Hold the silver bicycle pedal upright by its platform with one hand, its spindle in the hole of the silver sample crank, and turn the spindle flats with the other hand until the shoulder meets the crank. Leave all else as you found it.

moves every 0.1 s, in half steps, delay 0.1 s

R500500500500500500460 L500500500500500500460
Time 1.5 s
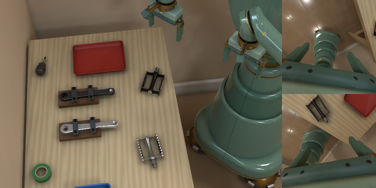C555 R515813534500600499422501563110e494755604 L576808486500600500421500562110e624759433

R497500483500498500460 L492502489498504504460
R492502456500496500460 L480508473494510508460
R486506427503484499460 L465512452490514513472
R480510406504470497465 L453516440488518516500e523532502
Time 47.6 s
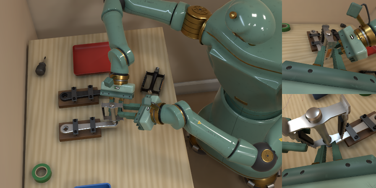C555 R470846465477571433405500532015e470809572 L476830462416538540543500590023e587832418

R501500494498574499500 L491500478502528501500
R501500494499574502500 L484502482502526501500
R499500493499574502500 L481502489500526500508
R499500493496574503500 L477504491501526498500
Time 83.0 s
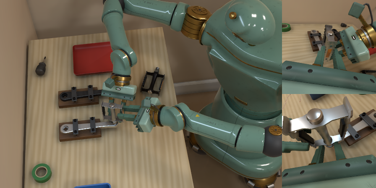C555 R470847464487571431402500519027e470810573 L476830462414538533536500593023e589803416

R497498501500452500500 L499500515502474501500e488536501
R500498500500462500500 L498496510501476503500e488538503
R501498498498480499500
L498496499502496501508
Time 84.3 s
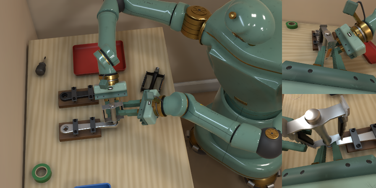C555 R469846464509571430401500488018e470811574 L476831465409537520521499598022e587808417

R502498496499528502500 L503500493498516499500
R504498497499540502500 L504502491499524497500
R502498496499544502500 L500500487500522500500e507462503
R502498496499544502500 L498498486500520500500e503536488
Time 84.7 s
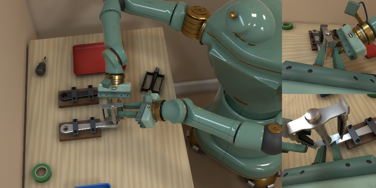C555 R470846464493571429400500509018e470811575 L476830463413538531533500594022e589802417

R502498496499546502500e494480475 L497498483500520500500e501588480
R503498495499556502500 L496500480502524501500
R503498495499570502500 L491500478502526501500
R503498495496578503500 L484500477502528501508
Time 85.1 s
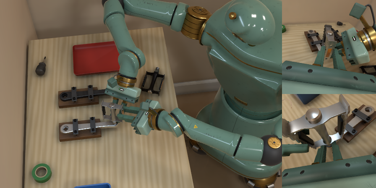C555 R470847464463571441415500553017e469805565 L475830460420538547551500586023e588818415

R502498492496580503500e500444380 L480500482502528501500
R500498491496580503500e513432371 L477502489500528500500
R498498490496582503500e531428366 L477502493500528500500
R497498492496570503500 L479502499500526500500
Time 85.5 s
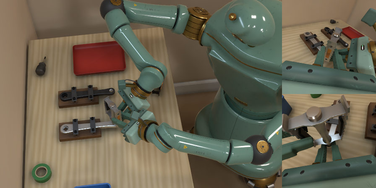C555 R471847464438571468454499589015e470796547 L472830456430538561566500575023e582825421

R496498494496556503500 L483504503501520498500
R495498496496534503500 L488504506501512498508
hold
L497502507498500499500
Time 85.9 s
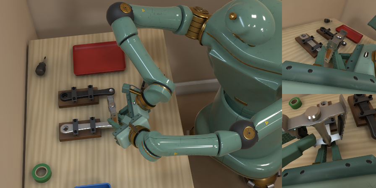C555 R472848463431571490487501599015e477786529 L469830456439537570575499566022e573822433

R495496497501502503500
hold
hold
R495498497501500503512
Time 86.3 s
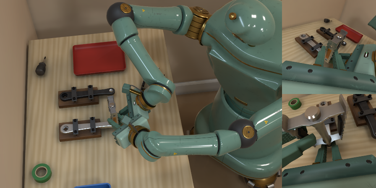C555 R472848463431571491487501599015e477785529 L469830456439537570575500566021e572822434

hold
hold
hold
R497498501502498501500 L500500504498496499508
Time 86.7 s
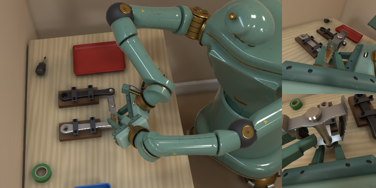C555 R471848463430571489486501599027e477786529 L469831456439537570576499566021e572822434

R497498501502480501500 L503498504498490499500
R499498502503460499500 L511498505498482499500
R501498503503438499500 L521496508500476500500
R501498503502424501500 L526496510500474500500
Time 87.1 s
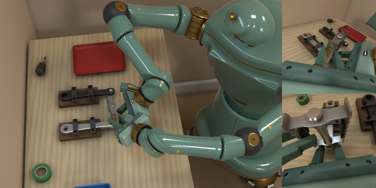C555 R471848463436571471459500591027e471793540 L470831456431538562567500574022e579825424

R498498504500418500500 L527494513500474500500e550480446
R498498504501416498500 L525494517500472500500
R500498504501416498500 L521494521502472501508
R501498503500420500500 L516496523502474501500
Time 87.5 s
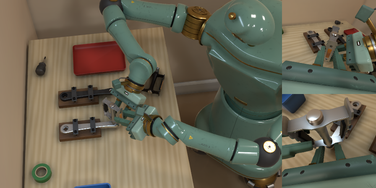C555 R470847463459572444419500559027e468803559 L474831458421538547551501586023e587820416

R499496502498432499500 L508498520501476498500
R497496501498444499500 L506500516501476498500e502416514
R497498501498450499500 L504500515501478498500
R498498499500452500500 L503500517500476500500
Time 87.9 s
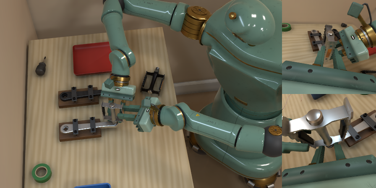C555 R470847464489571430401500516027e470810573 L476830462413538533535500594023e589803416

R498498499500454500500 L499498515502474501500
R499496497498466499500 L498496508502480501508
L498496504502490501500
R502498496 L500498500500496500508
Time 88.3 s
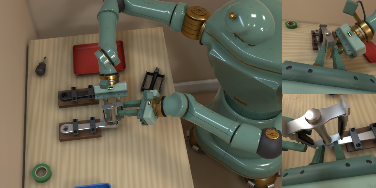C555 R469846464509571430401500488027e470812574 L476831465410538520521500598022e587808417

hold
hold
hold
R503498495500500500484 L501498498
R503498493500504500500 L501498498500502500500
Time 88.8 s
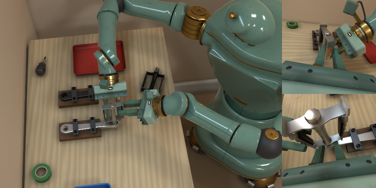C555 R469846464509570429401500488026e470812574 L476831465409538519521500598022e587808417

R502500492500522500500 L502500496500512500500
R502500492500538500500e500486496 L503502493500522500500
R502500492499546502500 L502502490500524500500
R502500492499546502500 L500500487500520500500e505486498
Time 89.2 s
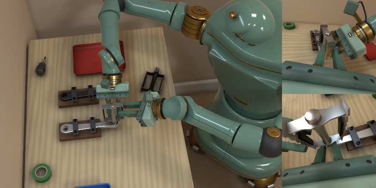C555 R470846464499571429400500501019e470811575 L476830464411538527529500596022e588805417

R501500494497544501500 L498500486501520498500e502552486
R502500492500550500500 L497498483501522498500e498588486
R502500492499566502500 L494498480502526501500e492588498
R500498491496578503500 L488498479501528503508
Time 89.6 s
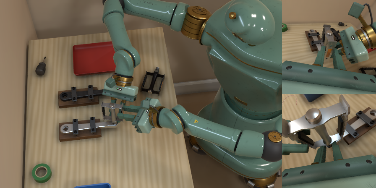C555 R470847464475571434406500535019e469808571 L476830461417538541545500590023e589811415

R500498491496582503500 L483500481502528501500
R498498490496580503500e507436379 L476502484500526500500
R497498492496580503500e523428373 L474504490500528500500
R497498492495576502500 L474504494500526500500
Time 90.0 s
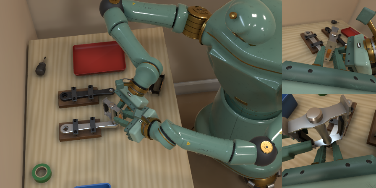C555 R471847464443572460442499581019e469798549 L473830457428538558562500578023e584824420

R496498494496562503500 L479504499501522498500
R496496494496544505500 L485504504500516500500
L493504505500508500508
R495496496498506504500
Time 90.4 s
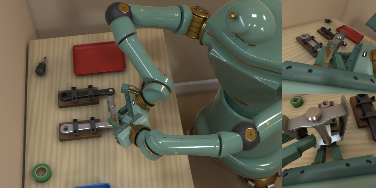C555 R471848463431571489485500599019e476786529 L469830456438536570575500566022e573822433

R495496497
hold
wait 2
R499496497501502503510
R501496498501498503509
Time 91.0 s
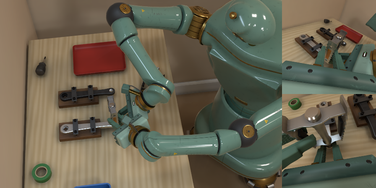C555 R471848463430571491487500599018e477786529 L469830456439536570575500566021e572821434

R501496498499482502500 L503502504496490498500
R502496501499462502500 L509500504496482498500
R504496502502440501500 L519500507499478497508
R500498504502426501500 L524498509501476498500
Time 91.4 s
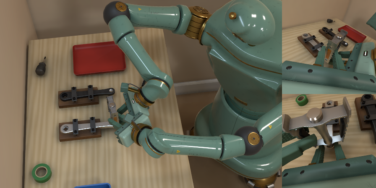C555 R471847463433571477468501595027e474789534 L470831456433538564569500572022e576823428

R498498504500418500500 L525496512500472500500
R498498504500416500500 L525496517500472500508e545464453
R498498504503416499500 L522496519503472499500e533440467
R498500504501418498500 L516496521501474498500e520414485
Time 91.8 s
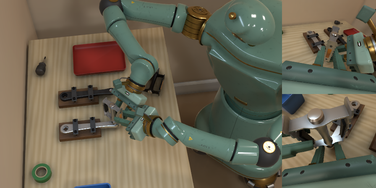C555 R471847463457571444421500561027e468803558 L474831458421538548553500585023e586821417

R498498504498432499500 L508498520500476500500e510404503
R497498501498448499500 L504498515500478500500e501410516
R498498499500456500500 L505502513501480498500e499440517
R498498499500456500500 L504500515501480498500e495496506
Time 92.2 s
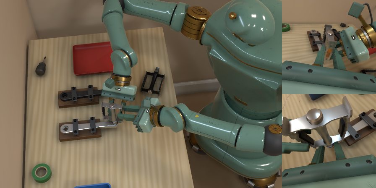C555 R470847464486571431402500520028e470810573 L476830462414538534537500593023e589802416

R497498501500454500500 L501500516502476501500e490540498
R498498499498458499500 L498498510502476501500e487546500
R499496497498474499500 L497496505502484501508e490528502
hold
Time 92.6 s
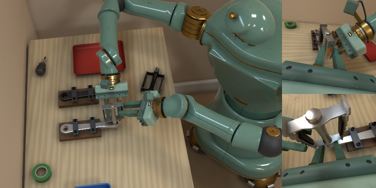C555 R469846464508571430401500488027e470811575 L476831465410538520521500598022e587806417

hold
hold
hold
R501498498500502500481
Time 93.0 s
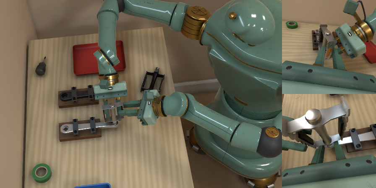C555 R469846464509570430401500487028e470811574 L476831465410538520521500598022e587807417

hold
R502498496 L500498500
R502498496
R502498496500506500500 L501498498500502500500
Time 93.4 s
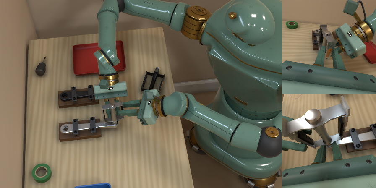C555 R469846464509571430401500488018e470811574 L476831465410538520521500598022e587807417

R502500496500522500500 L503500495500512500500
R502500496500538500500 L504502491500522500500
R503500495499544502500 L503502488500524500500
R503500495499544502500 L498498486500518500500e505508494
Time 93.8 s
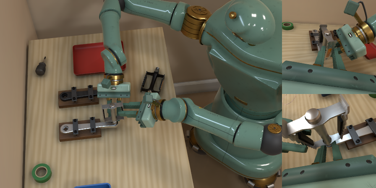C555 R470847464496571430400500506017e470811575 L476831464412537530532500595022e589803417

R503500495497544501500 L497498483500518500500e501584479
R503500495499546502500 L498498481500522500500e498608481
R503500495500560500500 L492500479502526501500e491594500
R503498495499576502500 L487500476502526501500e482574516
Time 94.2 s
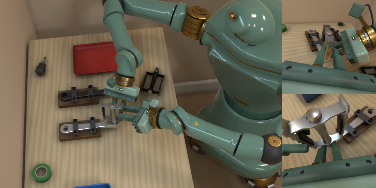C555 R470847464468571438411500546017e469807568 L476830460419538545549500587023e589817415

R502498492496582503500e493446388 L482500478502528501500
R500498491496582503500e506434376 L479502483500528500508
R498498490496580503500e520432370 L476504491500528500500
R498498490496576505500e532438378 L475504497501526498500
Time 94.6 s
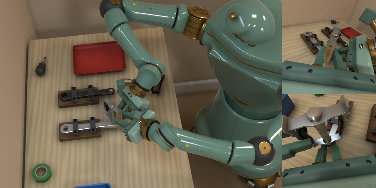C555 R471847464438572468454499589015e470794543 L472830456430537561566500575023e581825423

R495498491496564505500e536450402 L478504500501522498500
R495498493496544505500e532464433 L487504505500516500508
R495498496496522503500e518482467 L495504506500510500500
L497504505498504499508
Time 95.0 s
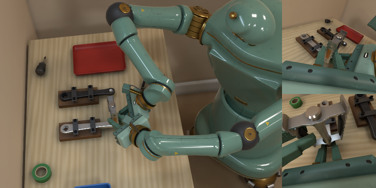C555 R472848463430571490486500599015e477786529 L469830456439536570575500566022e572822434

hold
hold
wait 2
R495498497499502502512
hold
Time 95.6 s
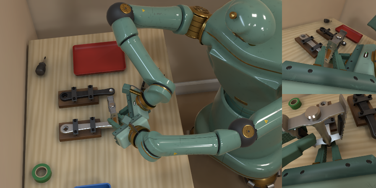C555 R472848463430571491487500599015e477786528 L469830456439536570576500565021e572821434

R493498497
L497502505498498499500
R497498501502496501500 L500502504498496499500
R497498501502480501500 L505500504498490499500
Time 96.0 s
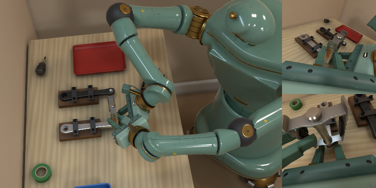C555 R471848463430570489485501599027e476786529 L469831456439536570575500566021e572822434

R500498500503460499500 L512500503498482499500
R501498503503438499500 L522498506498476499500
R500498504501424498500 L526498510499474497500
R498498504501418498500 L527496513501472498500
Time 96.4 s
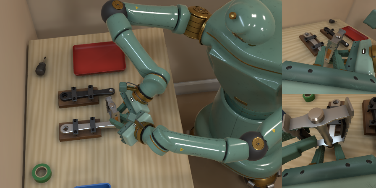C555 R471848463438571467453500588027e471793540 L471831456429538560565501576022e579825425

R498498504500416500500 L524496516502472501500
R499498502500416500500 L519496520502474501508e530444470
R499498502500420500500 L513496524501474498500
R499498502500432500500 L508498521501474498500
